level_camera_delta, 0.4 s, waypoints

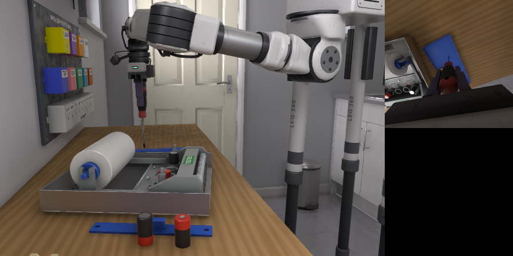R -160 103 998, 3 100 0, 8 0 100, 31. Base. Camera 278, 0 19 98, 100 1 0

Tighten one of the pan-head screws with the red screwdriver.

R504424462500472502490 B500500500
